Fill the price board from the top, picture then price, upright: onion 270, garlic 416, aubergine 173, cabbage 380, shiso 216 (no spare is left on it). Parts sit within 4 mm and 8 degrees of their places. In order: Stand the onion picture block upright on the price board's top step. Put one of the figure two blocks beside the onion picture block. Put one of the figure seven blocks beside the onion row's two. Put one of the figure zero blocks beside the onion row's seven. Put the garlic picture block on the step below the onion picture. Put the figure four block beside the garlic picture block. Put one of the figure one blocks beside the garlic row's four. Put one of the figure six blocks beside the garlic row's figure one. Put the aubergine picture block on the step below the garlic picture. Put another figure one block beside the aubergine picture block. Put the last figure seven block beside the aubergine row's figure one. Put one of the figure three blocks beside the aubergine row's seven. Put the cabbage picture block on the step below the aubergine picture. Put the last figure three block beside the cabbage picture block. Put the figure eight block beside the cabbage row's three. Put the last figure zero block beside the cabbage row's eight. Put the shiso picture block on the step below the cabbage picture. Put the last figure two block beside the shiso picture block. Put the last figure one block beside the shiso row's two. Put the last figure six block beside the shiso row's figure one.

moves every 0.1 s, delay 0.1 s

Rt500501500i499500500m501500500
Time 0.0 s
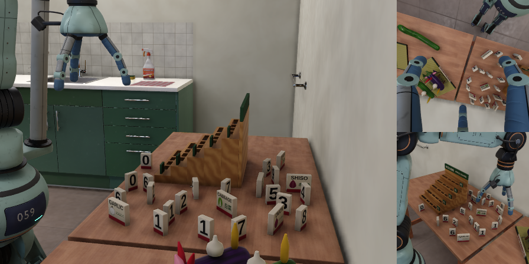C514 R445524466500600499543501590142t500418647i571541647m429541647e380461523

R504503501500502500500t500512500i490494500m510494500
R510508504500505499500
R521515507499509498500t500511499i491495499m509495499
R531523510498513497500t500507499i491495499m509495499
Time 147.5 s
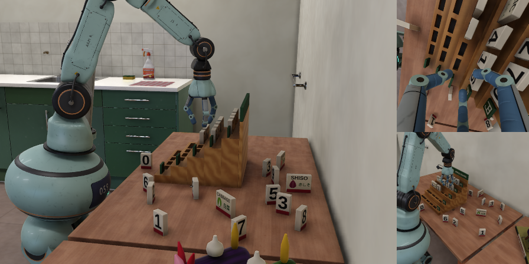C514 R509575595502600505594500465045t500469647i526515647m474515646e437465580

R509501445499506500500
R510505445499506500500
R510508446498507501500
R510510447498507501500
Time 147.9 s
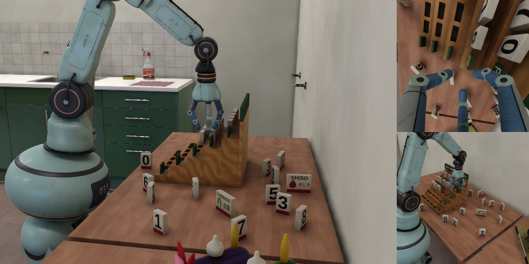C514 R513576571501600504590501456045t500470647i526515647m474515646e439466574

R511512447499506500500
R511514446499506500500
R512516447498506500500
R512516448498506501500
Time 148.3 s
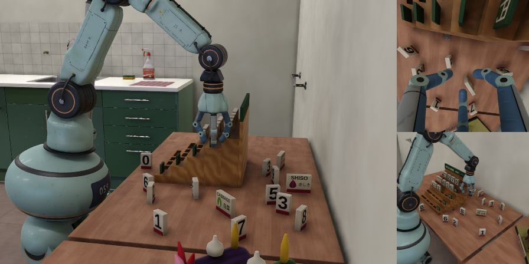C514 R517582548501600503585501448045t500470647i526515647m474515646e448471567

R511516448499507501500
R511517447499507500500
R511517448498506500500
R512517449498506500500
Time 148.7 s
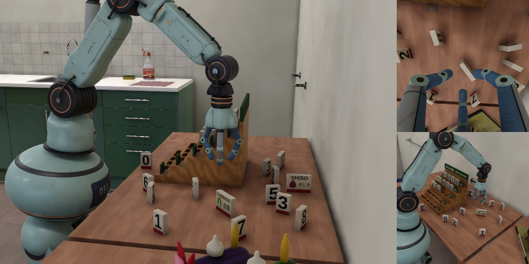C514 R522589525500600503580501440045t500470647i526515647m474515646e457479556

R512518449499506500500
R512519449499506500500
R512519449498506500500
R512518450498506500500
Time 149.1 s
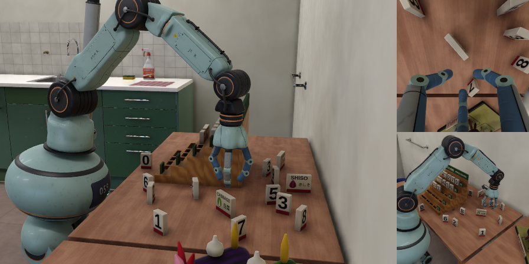C514 R527597500500600501573501432045t500470647i526515647m474515646e465490544

R511517453499506500500
R510516458499505500500
R508512469499504499500
R505507481499503499500
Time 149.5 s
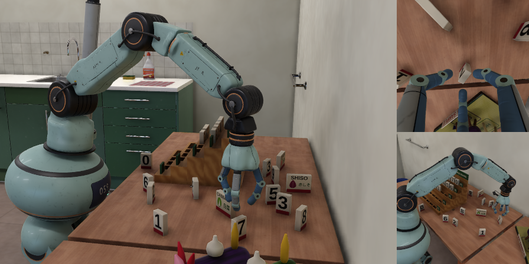C514 R531603484500600501568501427045t500470647i526515647m474515646e469503534

R502503491
hold
hold
hold
hold
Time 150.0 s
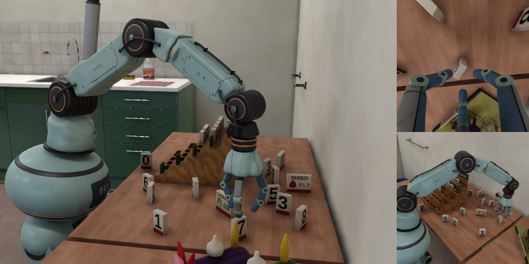C514 R531604483500600500568500426045t500470647i526515647m474515646e470505532

R499507500
R499515500500501500500
R499520500
R499521500
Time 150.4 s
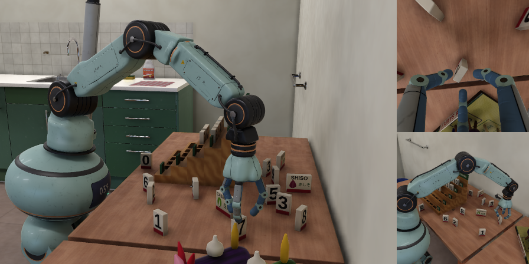C514 R531609483500600500567500426045t500470647i526515647m474515646e471507532

R499518500
R500513500
hold
R500502500
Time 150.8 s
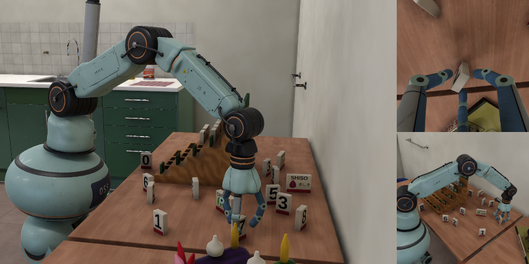C514 R531615483500600500567500426045t500470647i526515647m474515646e472510531

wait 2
Rt500510500i492495500m509495501
Ri492495502m507496502
Rt500508500i492495501m508495501
Ri492495499m508495499
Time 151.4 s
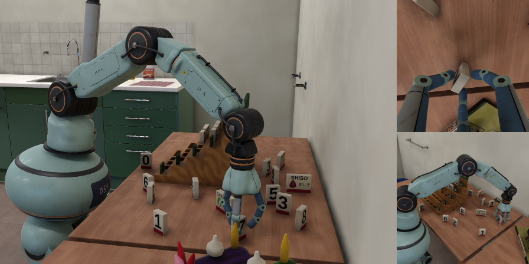C514 R530615483500600500567500426030t500478647i521512648m479512648e472510531

hold
Rm506496499
Rt500501499m508495498
Rt500502498i496498499m510494496
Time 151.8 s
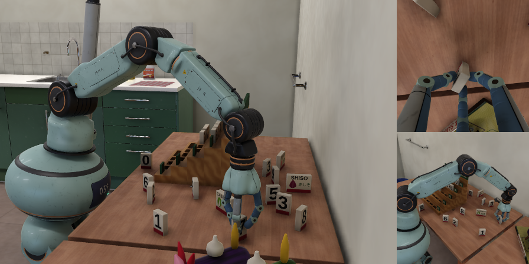C514 R530615483500600500567500426022t500478647i515509647m484509648e472510531

Rt500503498m511494495
Rt500505498i499500500m509493494
Rt500507498m506493495
Rt500509498m503492495
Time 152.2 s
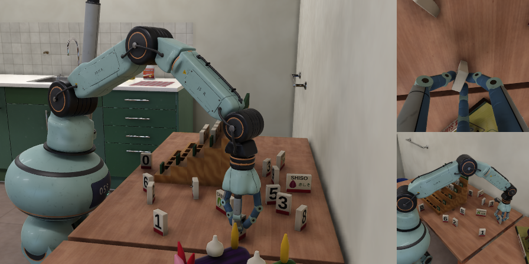C514 R530615483500600500567500426017t500477647i512507646m490508646e472510531

R500499500
R500492500
R500483501
R498476507500499500500
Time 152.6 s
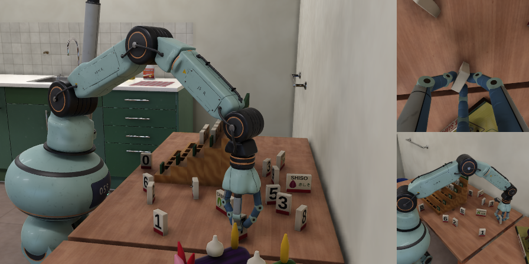C514 R531613483500600500567500426018t500479647i512508646m488508645e471508531

R494472516500498500500
R490470527500496499500
R487468537501495499500
R485470542501495499500
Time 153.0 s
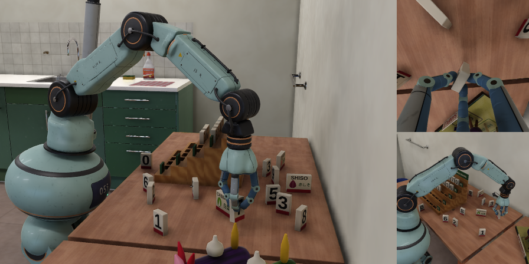C514 R528600491501600500570499429018t500479647i512508646m488508645e465494539

R485472543501494499500
R485474544502494499500
R485476546502494499500
R485478546501494499500
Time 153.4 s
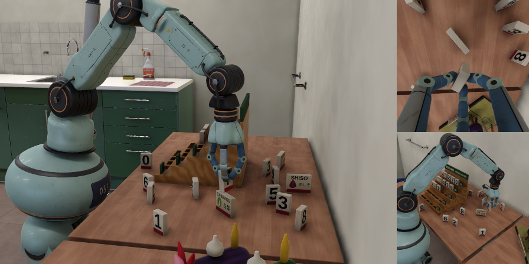C514 R521589511504600502576498435018t500479647i512508646m488508645e456479552

R485480547501494499500
R485482549502494499500
R486484548502494499500
R486486549501494499500
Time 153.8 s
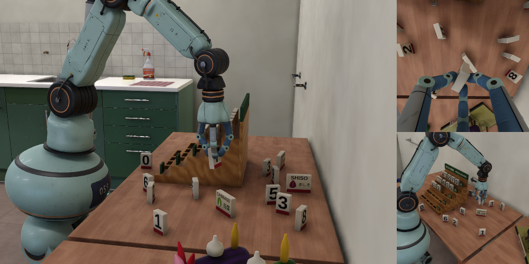C514 R515580531506600503581497442018t500479647i512508646m487508645e445470563

R486488551501494499500
R487491551502494498500
R489493550502494498500
R490495552501494499500
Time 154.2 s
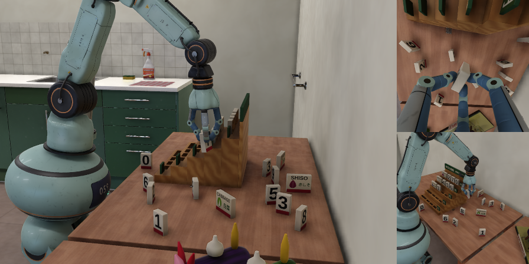C514 R509576554508600505586495449018t500479647i512508646m487508645e434464572

R492497552501494499500
R494500554501493498500
R496502553501493498500
R497505552502494498500
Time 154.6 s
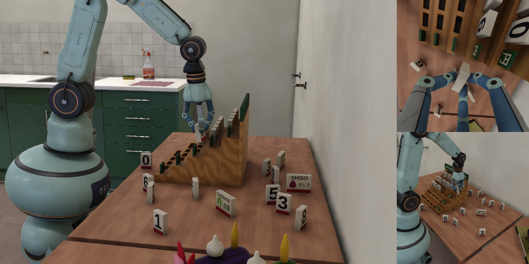C514 R506575577510599505591493458018t500479647i512508646m487508645e429462576

R500508553502494498500
R502511552501493498500
R503513550501493497500
R503514543501494497500
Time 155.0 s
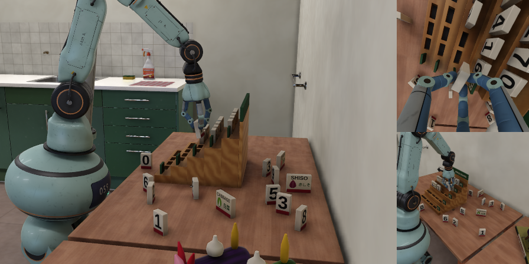C514 R507579602514599507594490468018t500479647i512508646m487508645e432464580

R502516533501496498500
R502516519501498499500
R501515507501499500500
R500509501
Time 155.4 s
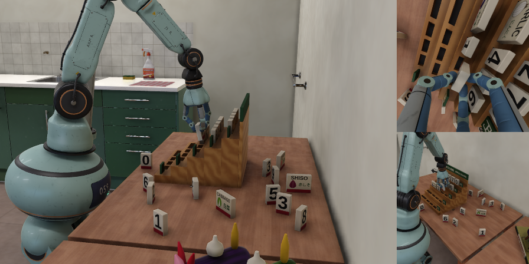C514 R507585611515599508595488472018t500479647i512508646m487508645e438466583

R500503500
hold
hold
hold
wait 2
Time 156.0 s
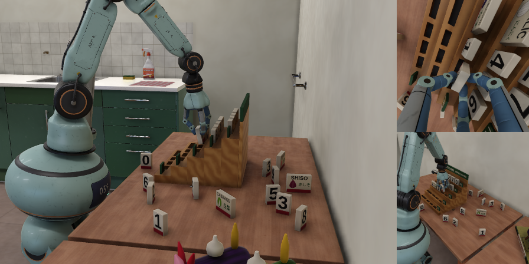C514 R507587611515598509595488472018t500479647i512508646m487508645e439466584

R500501500501498502500
R501502500502495504500
R501503500503494504500
R500504500503495504500
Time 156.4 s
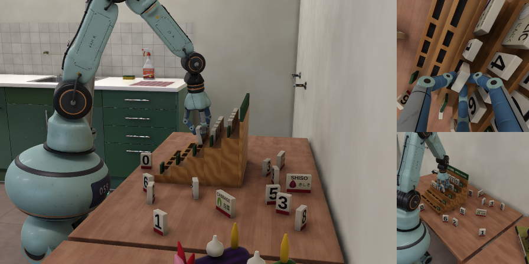C514 R507588611510599512597493477018t500479647i512508646m487508645e441467583

R501504500
R500505500
R498506499
R497505498
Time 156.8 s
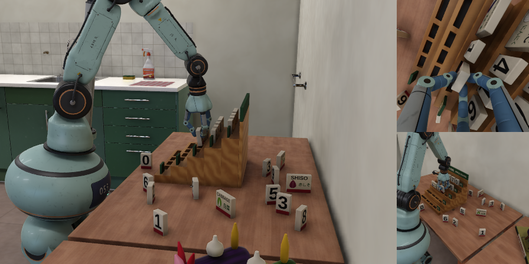C514 R507590611508599514598496479018t500479647i512508646m487508645e443468584

R497504497
R498504498499500501500
R500505501497500503500
R503506503495500505500
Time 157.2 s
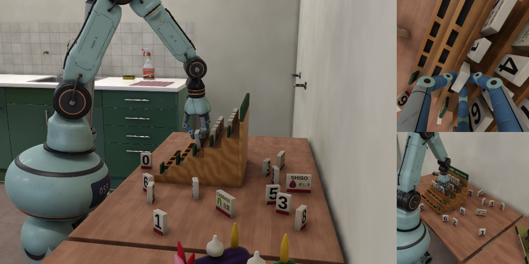C514 R506592611506599512598497479018t500479647i512508646m488508645e444468584

R505506504494501507500
R505505503495501508500
R503504502497500506500
R502502501
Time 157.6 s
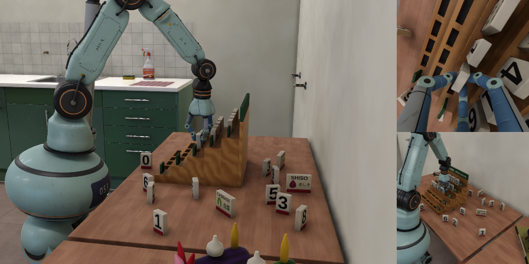C514 R508594612496600505598505479018t500479647i512508646m487508645e451472587

hold
R500500500500500500500
hold
hold
Rt500500499m500500501
